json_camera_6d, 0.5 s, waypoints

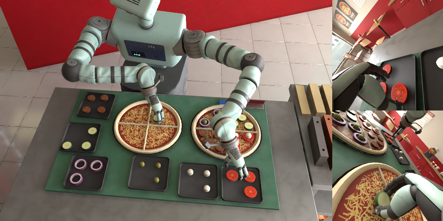R -37 28 1441, 1 66 75, 42 68 -60, 33, tips 13 16 105, 18 62 105, 4 62 106. L 252 229 1240, 1 66 75, -64 -58 51, 58, tips 13 -4 105, 18 -75 106, 4 -75 105. Base. Camera 1140, -1 -66 -75
{"right": {"position": [-0.037, 0.028, 1.441], "rotation": [0.909, -0.318, 0.268, 0.416, 0.685, -0.599], "gripper": 0.033, "thumb": [0.013, 0.016, 0.105], "index": [0.018, 0.062, 0.105], "middle": [0.004, 0.062, 0.106]}, "left": {"position": [0.252, 0.229, 1.240], "rotation": [-0.770, 0.484, -0.416, -0.638, -0.577, 0.509], "gripper": 0.058, "thumb": [0.013, -0.004, 0.105], "index": [0.018, -0.075, 0.106], "middle": [0.004, -0.075, 0.105]}, "base": [0.000, 0.000, 0.000]}

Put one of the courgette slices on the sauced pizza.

{"right": {"position": [-0.039, 0.028, 1.441], "rotation": [0.909, -0.318, 0.268, 0.416, 0.685, -0.599], "gripper": 0.019, "thumb": [0.013, 0.019, 0.104], "index": [0.018, 0.060, 0.105], "middle": [0.004, 0.062, 0.105]}, "left": {"position": [0.251, 0.226, 1.240], "rotation": [-0.770, 0.484, -0.416, -0.638, -0.577, 0.510], "gripper": 0.059, "thumb": [0.013, -0.003, 0.105], "index": [0.018, -0.075, 0.106], "middle": [0.004, -0.074, 0.105]}, "base": [0.000, 0.000, 0.000]}
